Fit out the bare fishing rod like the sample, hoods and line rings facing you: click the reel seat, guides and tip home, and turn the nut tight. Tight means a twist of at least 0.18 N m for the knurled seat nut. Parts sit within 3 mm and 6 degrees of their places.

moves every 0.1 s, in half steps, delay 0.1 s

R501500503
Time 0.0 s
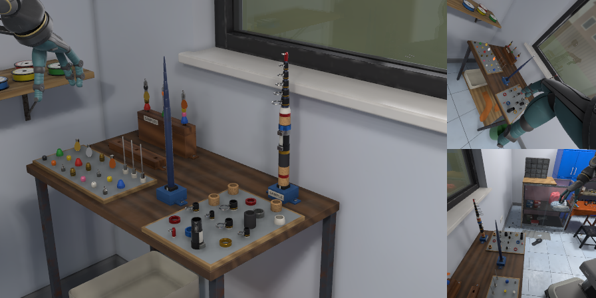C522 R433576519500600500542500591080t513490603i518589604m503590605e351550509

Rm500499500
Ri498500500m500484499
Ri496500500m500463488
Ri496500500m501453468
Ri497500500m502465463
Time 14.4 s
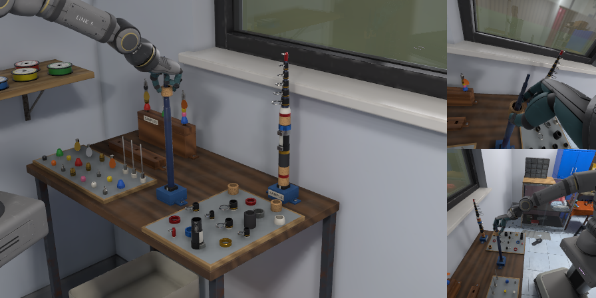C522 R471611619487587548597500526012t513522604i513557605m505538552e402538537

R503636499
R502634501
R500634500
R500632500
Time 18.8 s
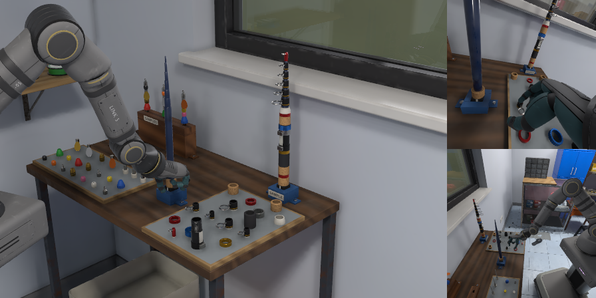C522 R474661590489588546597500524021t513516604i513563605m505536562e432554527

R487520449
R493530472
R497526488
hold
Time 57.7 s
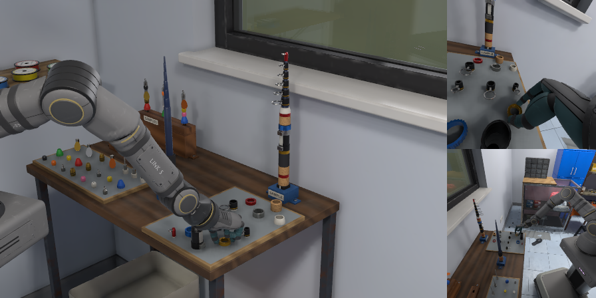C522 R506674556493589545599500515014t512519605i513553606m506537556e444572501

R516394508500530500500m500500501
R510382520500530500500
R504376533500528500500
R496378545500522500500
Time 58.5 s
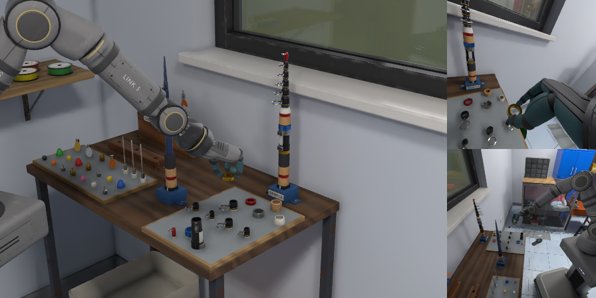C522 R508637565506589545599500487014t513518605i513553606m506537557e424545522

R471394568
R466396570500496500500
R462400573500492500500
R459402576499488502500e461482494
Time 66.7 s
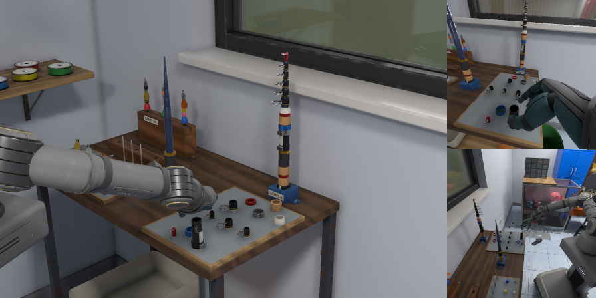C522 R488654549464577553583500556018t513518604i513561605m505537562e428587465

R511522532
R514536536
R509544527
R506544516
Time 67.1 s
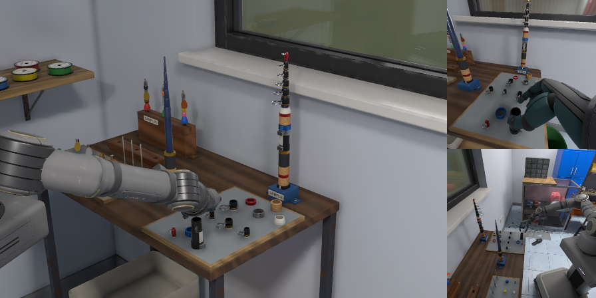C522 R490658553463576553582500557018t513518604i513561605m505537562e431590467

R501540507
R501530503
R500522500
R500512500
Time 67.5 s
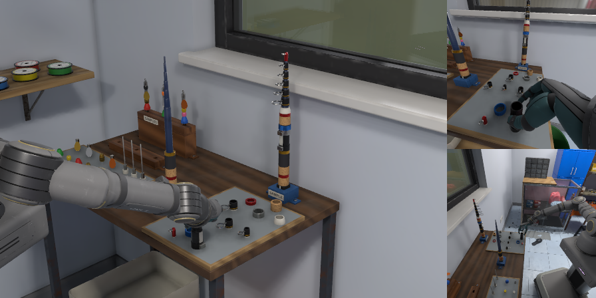C522 R490664554463576554582500557018t513518604i513561605m505537562e433595469

hold
hold
Rt500502500i500497500
Rt500505500i500495500
Ri500495500
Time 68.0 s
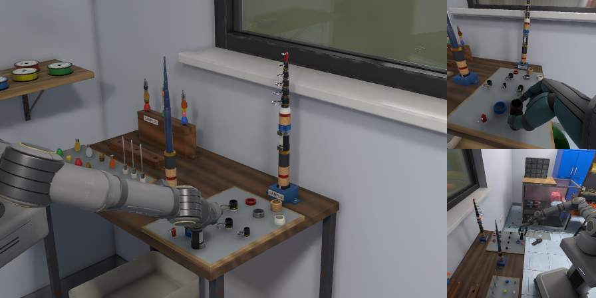C522 R490665554463576553582500557017t513519604i513560605m505537562e433596469

Rt500504500i500495500
Rt500504500i500495500
Rt500504500
Rt500502499i500496499
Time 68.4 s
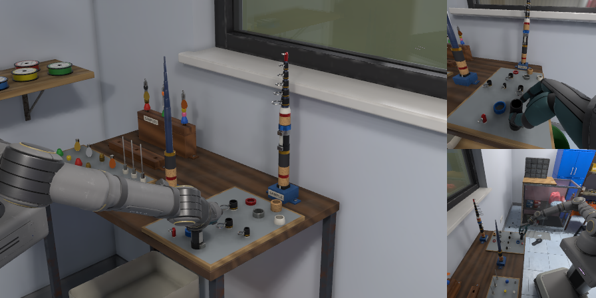C522 R490665554463576553582500557010t513523605i513555606m505537562e433596469

Rt500506498i501493497m500500498
Rt500509498i501490497m500500497
Ri501492498
Rt501510498i501492498m500500497
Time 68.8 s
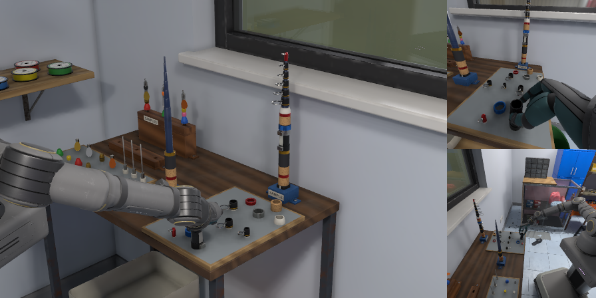C522 R490665554463576553582500557009t513523604i513553605m505537560e433596469

hold
Rm500500497
hold
R501498503
R500490504499504502500m500500498
R498476508499510502500
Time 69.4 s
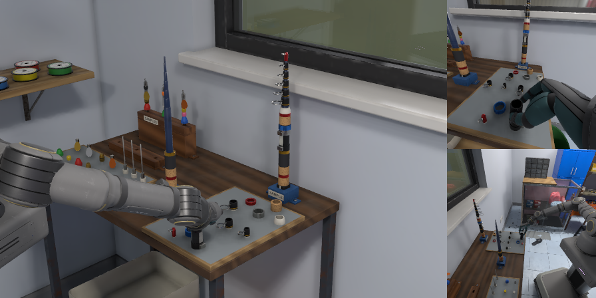C522 R491665554463576553582500557009t513523604i513554605m505537556e433596469

R495458520500526500500
R491440533500544500500m500500498
R485420550500560500500
R480404559500568500500
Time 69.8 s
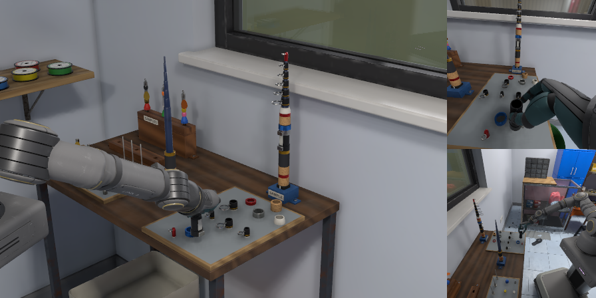C522 R490657558473576559591500541009t513523604i513554605m505537554e432586470

R479392566500570500500
R482388565500566500500
R484386566498560499500
R485386564498556499500
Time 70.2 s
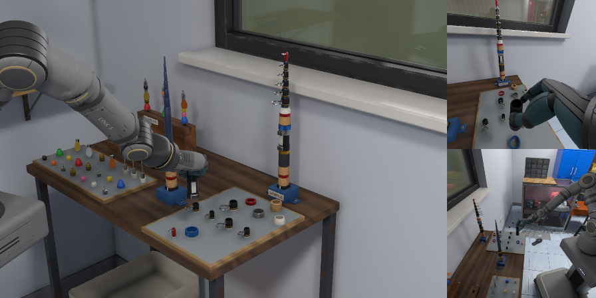C522 R487639569498576565600501502009t513523604i513554605m505537553e428554489

R486390562499550497500
R487394558502544496500
R488396557502538496500
R486396557501538498500
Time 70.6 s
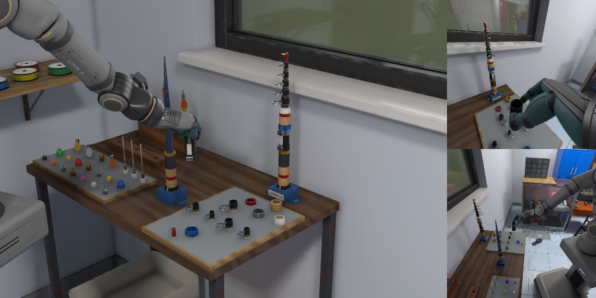C522 R486623579516577562597500475009t513523604i513554605m505537553e410536515

R481398562502538501500
R478398565501538503500
R477394566501538503500
R473392569501538503500
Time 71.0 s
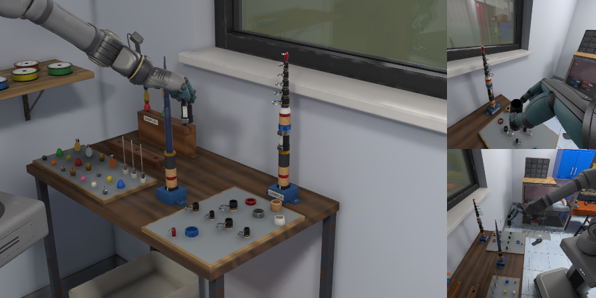C522 R484602590532576557587499451009t513523604i513554605m505537553e400533521

R471392573501538503500e530512530
R469394574499540502500
R468396576499540502500
R464402578500540500500
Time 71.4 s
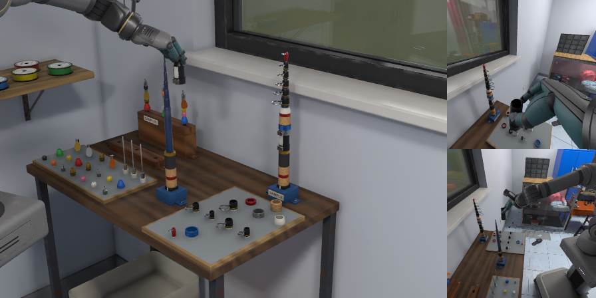C522 R480585601542576549576500435009t513523604i513554605m505537553e403535526

R461414577500540500500
R462440570501538498500
R464470556501532498500
R473500538499522497500
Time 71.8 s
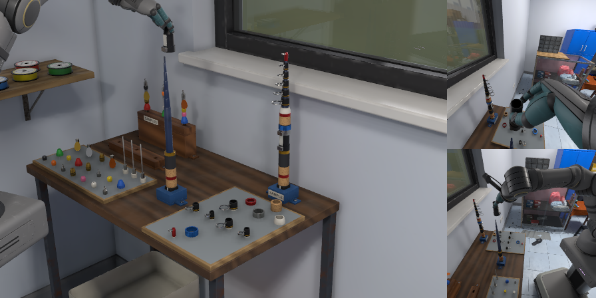C522 R472569615553577537557501418009t513523604i513554605m505537553e410543541

R485516522499514497500
hold
R499508502
hold
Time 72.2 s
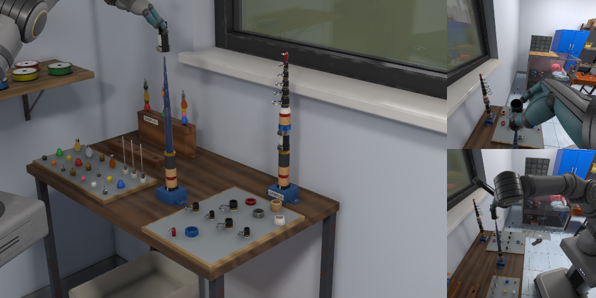C522 R470571619556576532549500413009t513523604i513554605m505537553e410550551

hold
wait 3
R503500499
R504500497
hold
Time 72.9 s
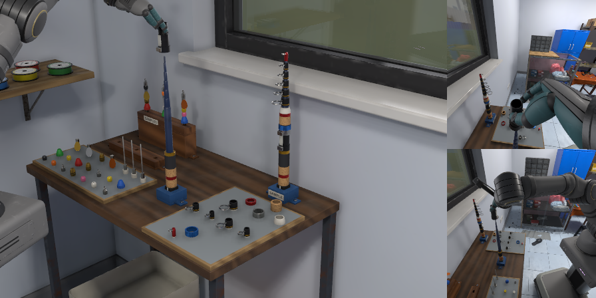C522 R470571619557576532549500413009t513523604i513554605m505537553e410550551

hold
hold
R499510497
R500524496
R500552496
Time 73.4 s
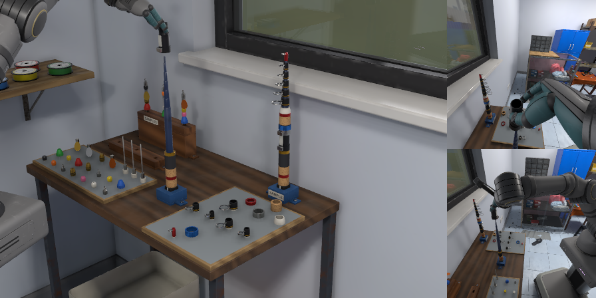C522 R470571619557576532549500413009t513523604i513554605m505537553e410549550

R501576498
R500602500
R500620500
R501630498
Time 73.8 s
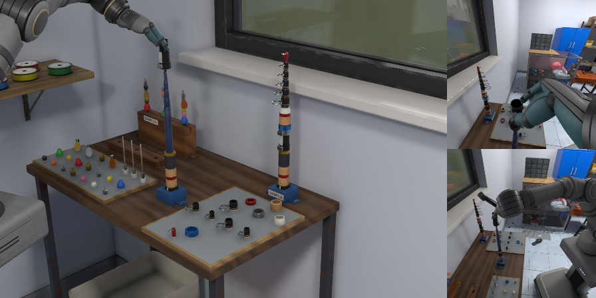C522 R469584619557576532549500413009t513523604i513554605m505537553e412549549

R501634498
R500634500
R500632500501502503500
R500626500
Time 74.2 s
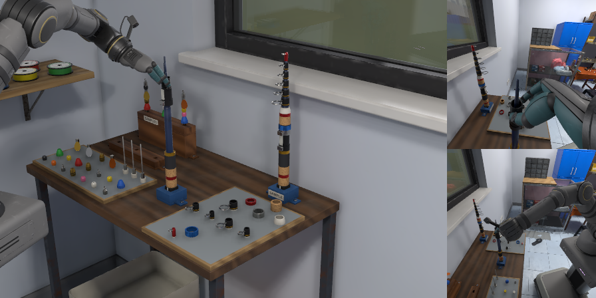C522 R470607618557576532549500413009t513523604i513554605m505537553e415553551

R501614498
R500594500
R500570500
R500548500
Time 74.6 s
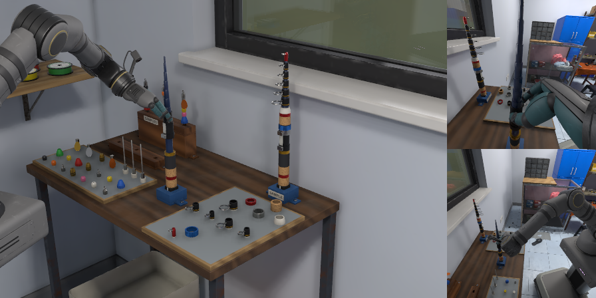C522 R470626618557576532549500413009t513523604i513554605m505537553e418560556

R500532500t500507498i501493498m500501500
R503518499t500502499i500498499
Rt500499500i500501500m500499500
Rt500499500i500501500m500499500
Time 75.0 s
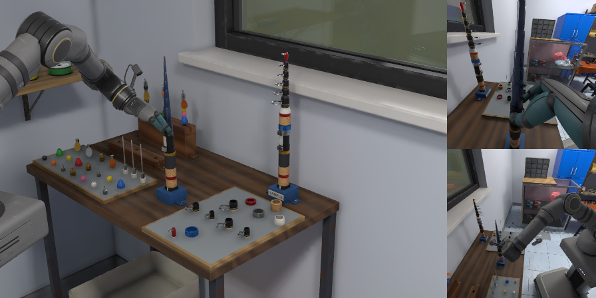C522 R469634619556576532549500413010t513523604i513554605m505537553e419564557

Rt500498500i500502500
R500500500t500498500i500502500
Rt500495500i500505500m500500501
Rt500497500m500500505
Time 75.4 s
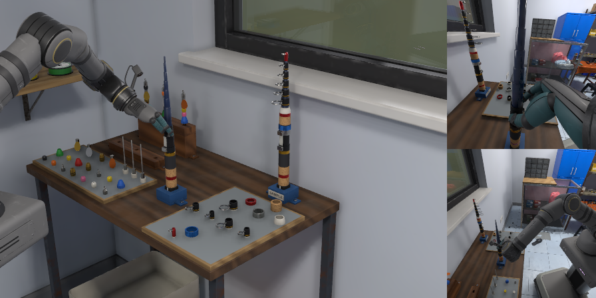C522 R470635618556576532549500413013t513521604i513556605m505537553e419564557

Rm500499506
Rm500500505
Rm500500504
Rm500501503
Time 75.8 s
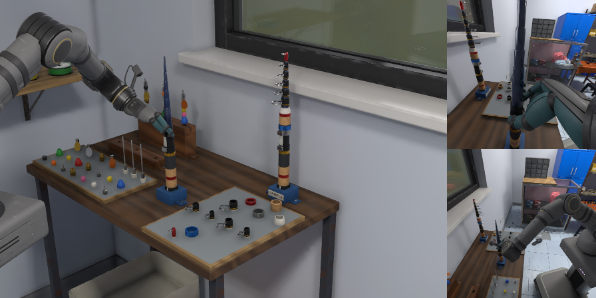C522 R470635619556576532549500413017t513518604i513561605m505536559e419564557

Rm500500502
Rm500500502
Rm500500501
hold
R499498497
R487496489500496500500
R475492479497490501500t500502500i500497500
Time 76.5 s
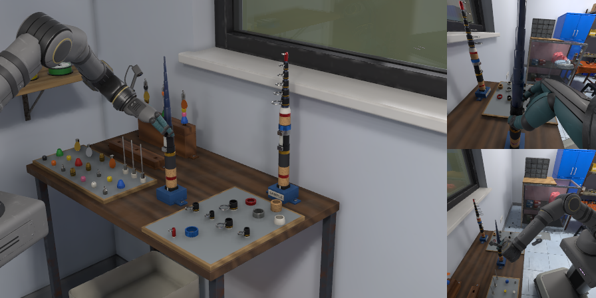C522 R470635619556576532549500413018t513518604i513561605m505536562e419564557

R468488469494472504500t500505500i500495500e499448457
R470486461488450506500i500495500
R480482459485432508500t500501500i500499500
R486480460480424508500t501505499i501495499m500500499
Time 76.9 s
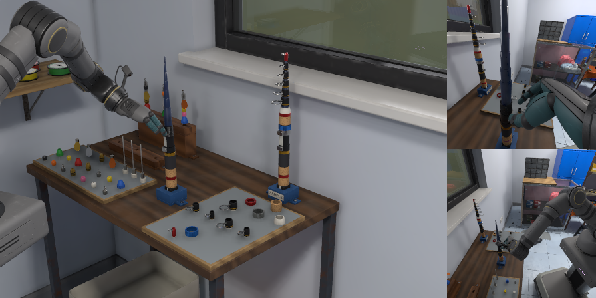C522 R465633614550578537561499421012t513522604i513557605m505536562e418556551

R494478466475420506500t500501500i500499500m500501500
R500478473474420503500t500502500i500497500
R508476484471420499500t500505499i500494499m500500499
R514476494470420497500t499500500i500499500m500500501
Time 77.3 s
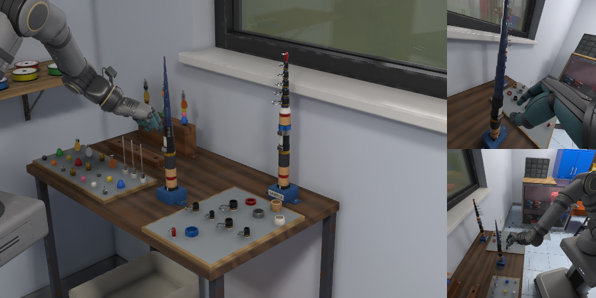C522 R462630609527585545591493458009t513524604i513555605m505537562e414543537

R519478507470422494500t500499500i500502500
R521480517473424491500t500497501m500500501
R520486523477430489500
R516492526481440489500e517506488
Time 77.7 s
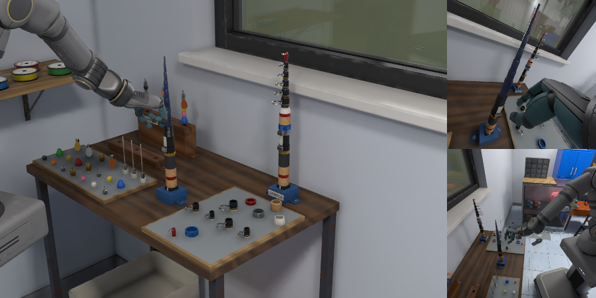C522 R464627608511592539599488500008t513525604i513554605m505537563e411539530

R513502524487454489500
R507510521493468492500
R503514517495480496500
R499516511
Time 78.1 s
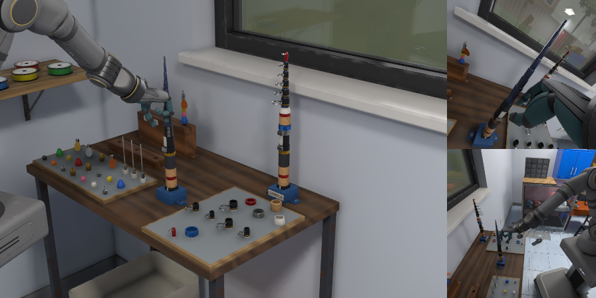C522 R466626612505595531591483537010t513523605i513555605m505537563e414540529

hold
hold
hold
R502506501
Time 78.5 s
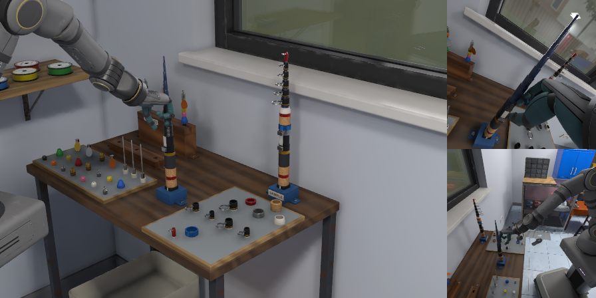C522 R466628614504595530590483541010t513523605i513555605m505537563e416541529

R502514501
R501520503
R501520503
R499524502
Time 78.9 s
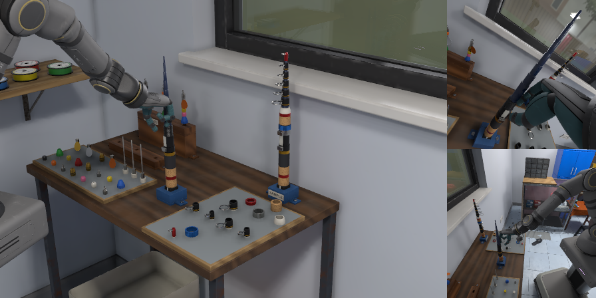C522 R466629614505595530590483541010t513523605i513554605m505537563e417542530

R501528503i499502501
R498528504
hold
Ri499503502
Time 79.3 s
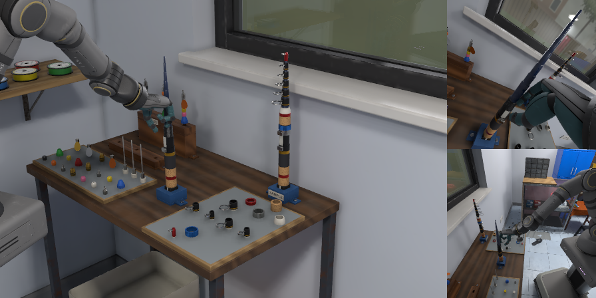C522 R467630614506595531589481540009t513523605i513554604m505537563e418543530

hold
hold
R499508502i499504502
R499490497497500505500
R507482486
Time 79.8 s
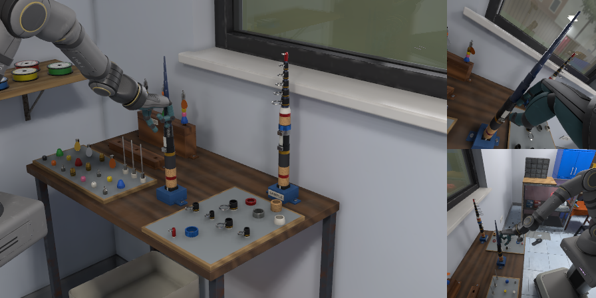C522 R467630614507595531589480540009t513523605i513554605m505537563e418543530

R520480472500504504500t500499500i499504500
R541494453504516506500t500493500i500506499
R561514443506528510500t500492500i500506499
R580536441510540511500
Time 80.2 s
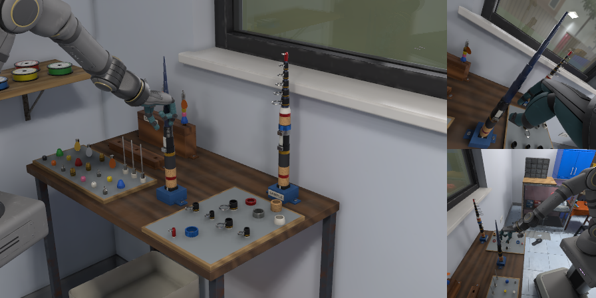C522 R468627611505595531590483539012t513523605i512558606m505537563e415540528

R594552443512548512500e557534492
R601562447514554511500
R603566452517554511500
R603568457518554509500
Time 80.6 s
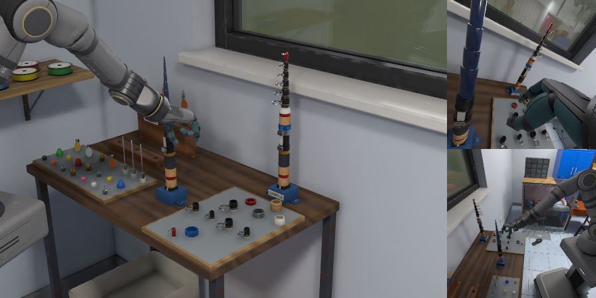C522 R484635600507593536599489511022t513515605i512563606m505537563e423545526

R601570460518552509500
R602572465519550507500
R600572468520546505500e558584508
R593574474519538502500e554588508
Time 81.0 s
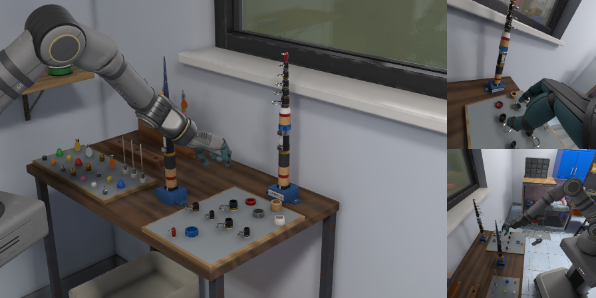C522 R502647592514589543598495479022t513515605i512564606m505537563e434557528

R583574480517530502500e546588507
R557568488511520501500
R534556494507512499500
R513534500
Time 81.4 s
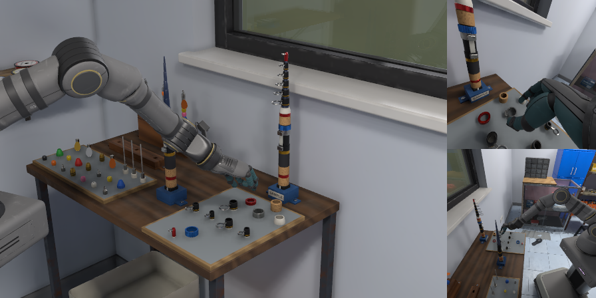C522 R517660588521585548591500459022t513515605i512564606m505537563e442572529

R504516502
hold
hold
hold
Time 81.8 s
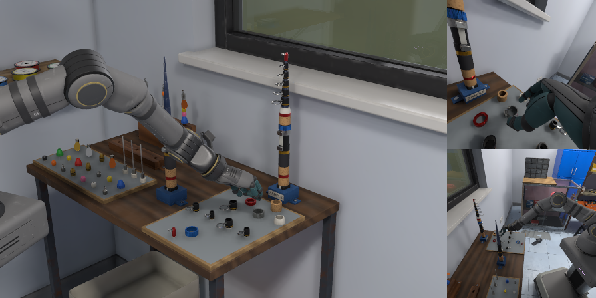C522 R519665588523584549590500457022t513515605i512564606m505537563e444576530

hold
hold
R499498502
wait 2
R514510502
R529522505500498500500
R533536505
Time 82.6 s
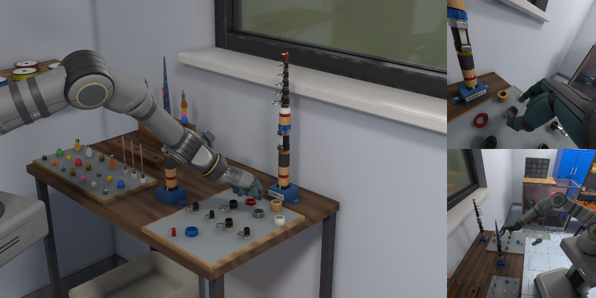C522 R519665588523584549590500457022t513515605i512564606m505537563e444576530

R527542504
R515542501
R506538501
R502530501
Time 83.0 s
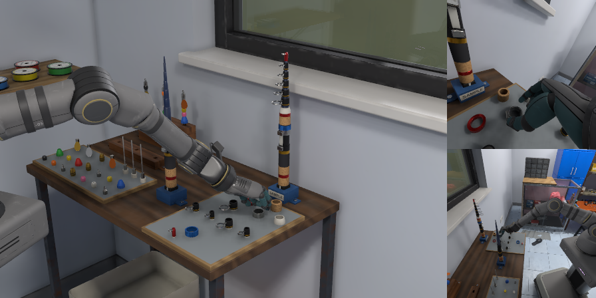C522 R524672589523584549591500458022t513515605i512564606m505537563e445584532

R499522502
R500512500
hold
hold
